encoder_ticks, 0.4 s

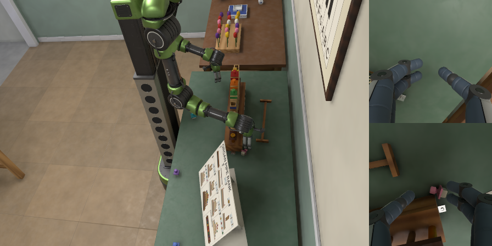R joints 20 -3 89 38 -90 76, 447 -286 86, 8 -5 -100, -15 -99 4, 51, tips 0 -35 146, 12 34 147, -12 34 147. L joints -15 -31 107 -32 -100 -53, 214 245 62, 0 0 -100, -35 94 0, 25, tips 0 22 145, 12 -21 147, -12 -21 147. Torso joints 764. Base. Camera 463 -1308 1481, -21 62 -76, 98 16 -14
2275,2017,3064,2477,1019,2907,51,0,-35,146,12,34,147,-12,34,147,1876,1698,3263,1681,908,1440,25,0,22,145,12,-21,147,-12,-21,147,764,0,0,2048

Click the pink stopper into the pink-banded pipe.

2334,1989,3053,2507,1102,3042,52,0,-35,146,12,34,147,-12,34,147,1876,1698,3263,1681,908,1440,26,0,22,145,12,-21,147,-12,-21,147,764,0,0,2048
